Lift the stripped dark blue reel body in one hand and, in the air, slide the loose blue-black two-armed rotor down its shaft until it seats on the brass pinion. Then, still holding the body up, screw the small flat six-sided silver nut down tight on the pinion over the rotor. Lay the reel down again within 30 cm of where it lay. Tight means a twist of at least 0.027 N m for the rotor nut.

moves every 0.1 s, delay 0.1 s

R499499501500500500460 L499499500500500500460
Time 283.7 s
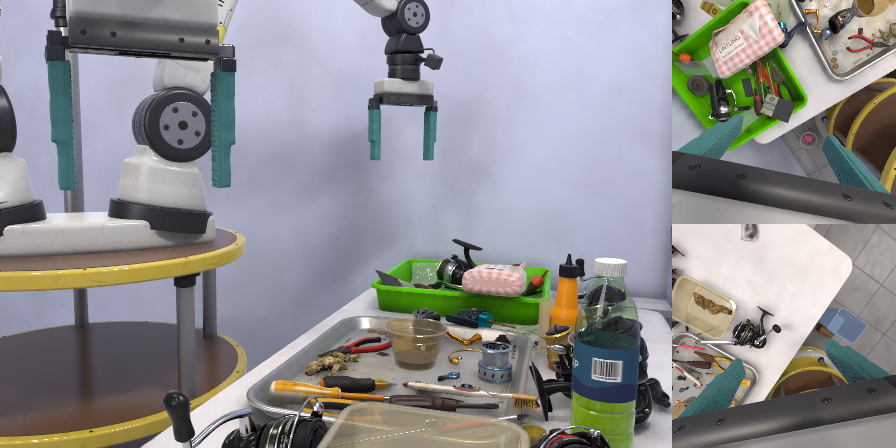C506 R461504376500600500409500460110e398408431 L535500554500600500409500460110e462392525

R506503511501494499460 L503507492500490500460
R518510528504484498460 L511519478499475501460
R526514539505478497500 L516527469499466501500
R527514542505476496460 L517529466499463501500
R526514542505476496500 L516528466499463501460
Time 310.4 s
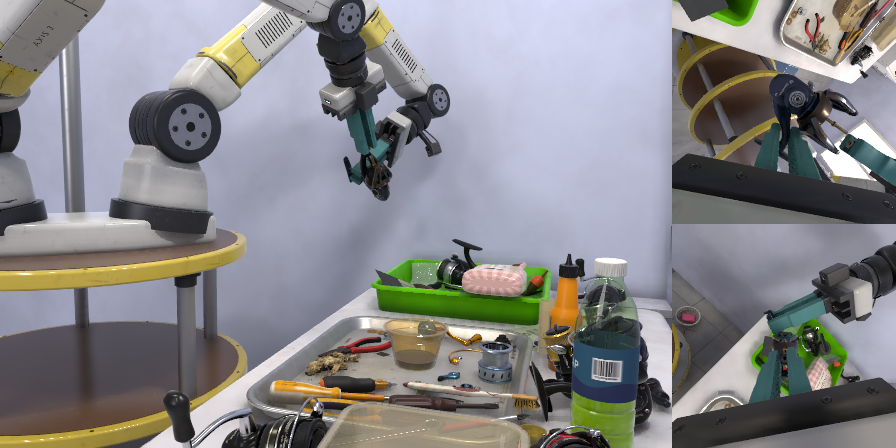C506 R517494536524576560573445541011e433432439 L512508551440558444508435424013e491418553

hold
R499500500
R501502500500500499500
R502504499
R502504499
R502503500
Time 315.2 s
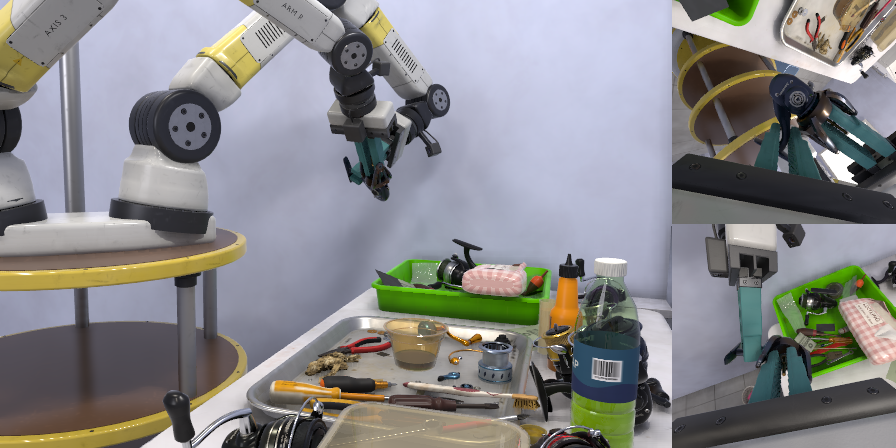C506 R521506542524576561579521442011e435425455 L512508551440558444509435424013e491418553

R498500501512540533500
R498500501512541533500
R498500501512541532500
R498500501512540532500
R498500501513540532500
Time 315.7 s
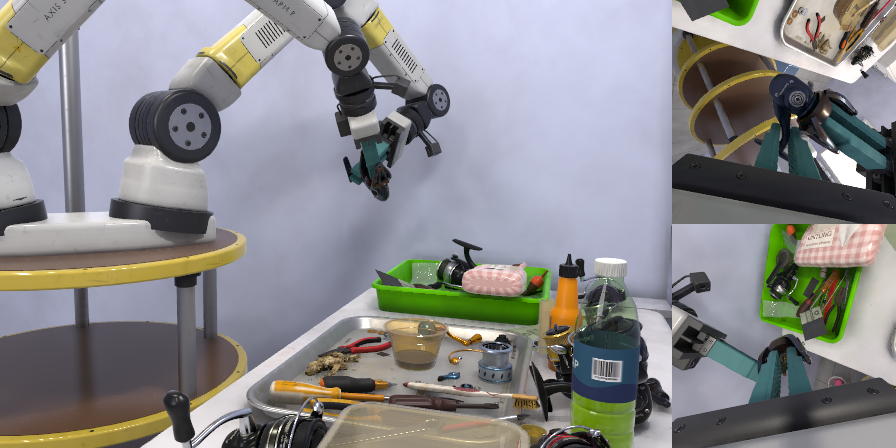C506 R521506542524576560482565426011e432419464 L512508551440558444509435424013e491418553

R499500501512541532500
R498500501512541532500
R498500501512538530500
R498500501507523519500
hold
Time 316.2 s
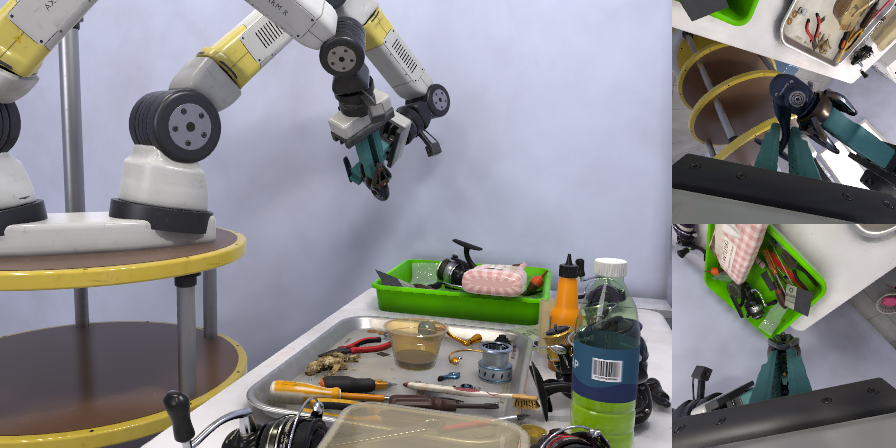C506 R521506542525576560416548474011e430415473 L512508551440558444509435424013e491418553

hold
hold
R498500501500500500510
hold
hold
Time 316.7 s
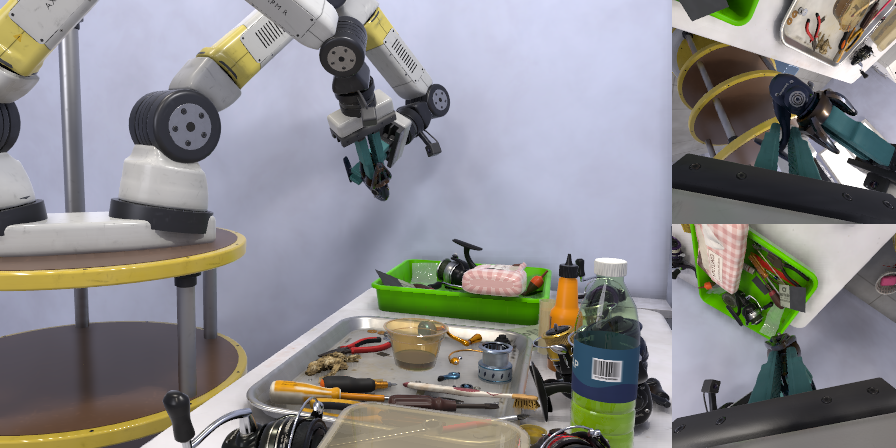C506 R521506542525576560414546477011e430415473 L512508551440557444509435424013e491418553

hold
hold
hold
R498496498
R497491494
R494484488500498498500
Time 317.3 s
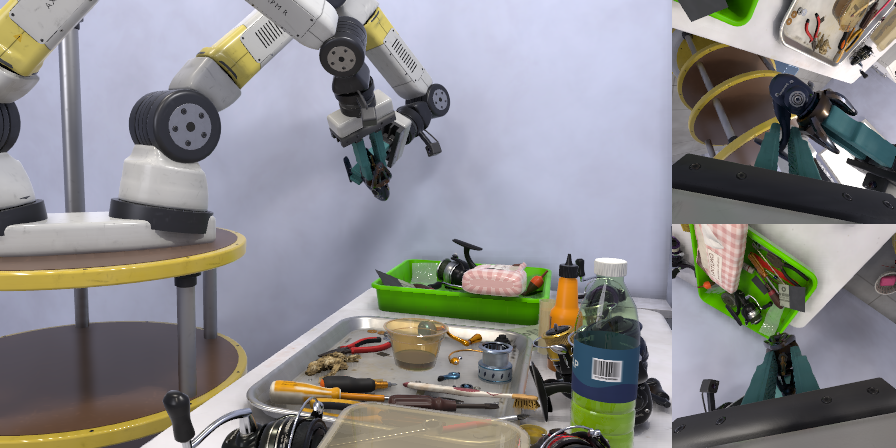C506 R521505542524576560415546476021e429414472 L512508551440558444508435424013e491418553

R492478483499495496500
R492480484496487490500
R495487492492474480500
R497495497489465472500
R499498499488463470500
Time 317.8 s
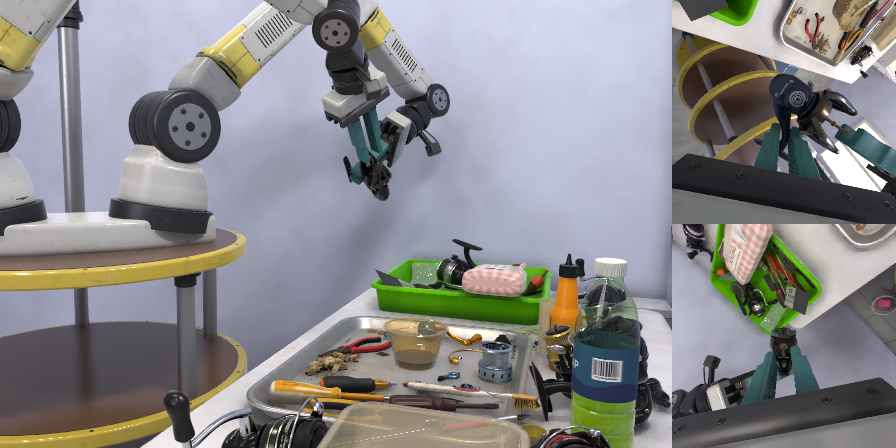C506 R518497535524576560438560450021e425412465 L512508551440558444509435424013e491418553

R499499500488463471500
R498499501488463471500
R498499501489463470500
R498499501489462470500
R499499500488462470500e508514482
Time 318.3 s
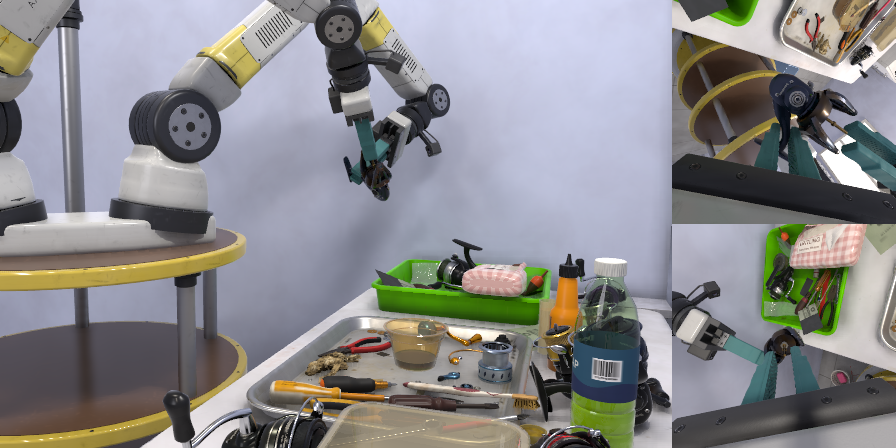C506 R518497535525576560524556420021e427416456 L512508551440558444509435424013e491418553

R499499500488463470500
R499500500489463471500
R498500501489463471500
R499499501488463470500
R498499501488463470500
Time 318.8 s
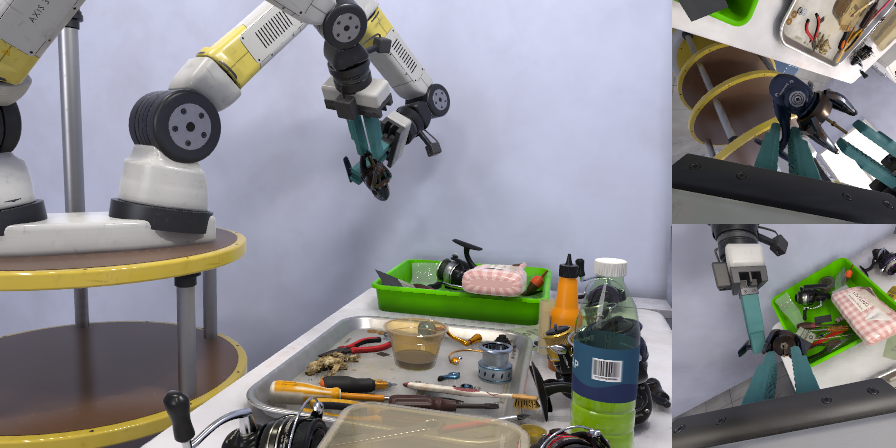C506 R518497535524576561590506457021e430423447 L512508551440558444509435424013e491418553

R498500500489463471500
R498500500489463471500
R500504505491470475500
R503513512494482485500
R504518516497492494500
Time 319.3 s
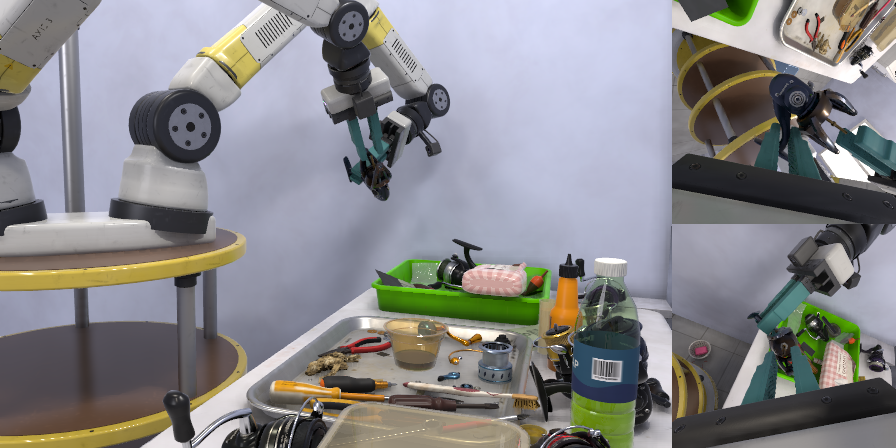C506 R519499537524576560586455522021e435431442 L512508551440558444508435424013e491418553

R504517514
R502511510
R501506506
R500504504
R500504504
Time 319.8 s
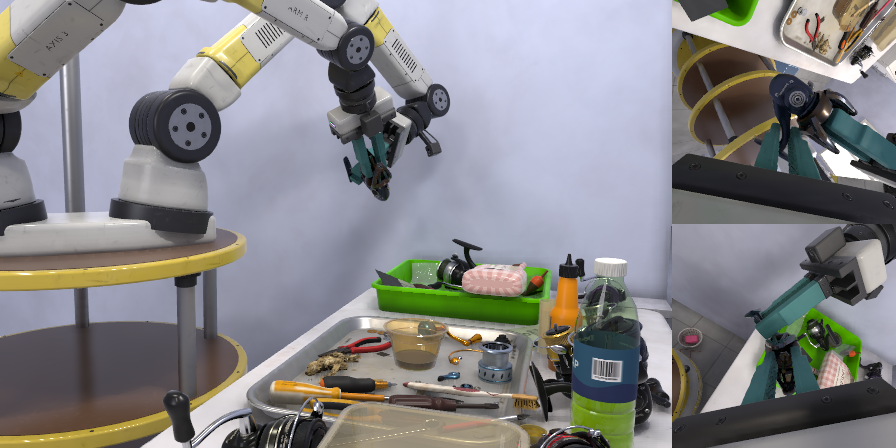C506 R521506542524576560585454525021e439434446 L512508551440558444508435424013e491418553

R500502503
hold
hold
R499500501500500499479
hold
